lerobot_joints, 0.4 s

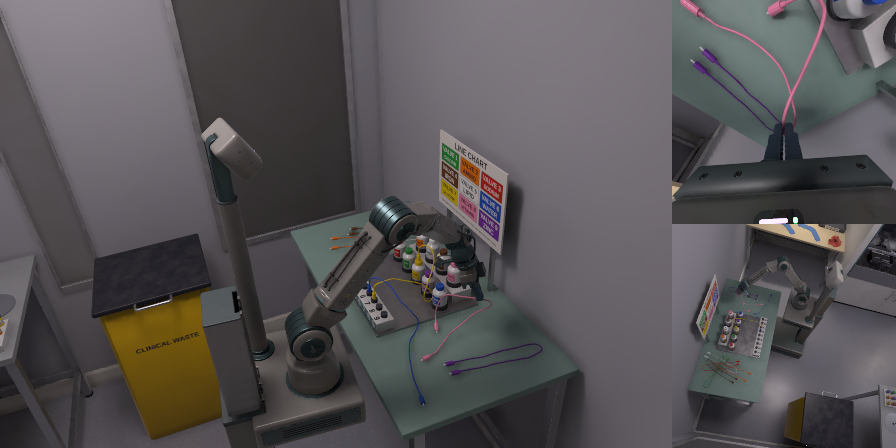R joints 0 36 25 99 -47 44 -97, 621 121 167, 29 -19 -94, 51 86 -2, 3. Torso joints 583. Base. Camera -50 -1080 1295, 16 83 -53, 97 -24 -9
{"j1.pos": 0.3, "j2.pos": 36.1, "j3.pos": 25.3, "j4.pos": 99.4, "j5.pos": -46.8, "j6.pos": 44.4, "j7.pos": -96.8, "grip.pos": 3, "t1.pos": 582.9, "forward.pos": 0.0, "left.pos": 0.0, "turn_left.pos": 0.0}

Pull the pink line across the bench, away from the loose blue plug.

{"j1.pos": 0.0, "j2.pos": 49.8, "j3.pos": 24.5, "j4.pos": 86.7, "j5.pos": -50.5, "j6.pos": 41.3, "j7.pos": -104.8, "grip.pos": 0, "t1.pos": 582.9, "forward.pos": 0.0, "left.pos": 0.0, "turn_left.pos": 0.0}
